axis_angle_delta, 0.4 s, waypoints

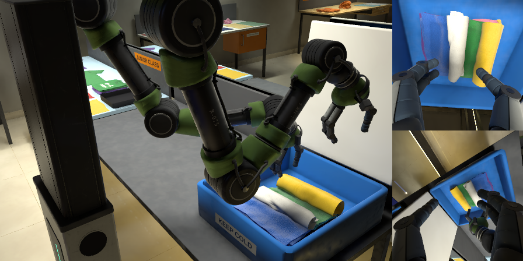R 526 -309 1237, 17 1 -99, -89 42 -15, 73, tips 0 -46 146, 12 45 147, -12 45 147. L 561 -90 1012, 0 0 -100, 100 1 0, 70, tips 0 44 146, 12 -43 147, -12 -43 147. Base. Camera -266 -772 1644, 51 75 -42, 82 -58 -4

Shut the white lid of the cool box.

right position: 0.0 0.0 0.1; gripper: 6.0; thumb: 0.0 0.8 0.0; index: 0.0 -0.7 0.0; middle: 0.0 -0.7 0.0
left position: 1.6 3.8 1.6; rotation: -0.89 -0.14 0.44 4.0; gripper: 6.3; thumb: 0.0 -0.3 0.0; index: 0.0 0.3 0.0; middle: 0.0 0.3 0.0
base: 0.0 0.0 0.0
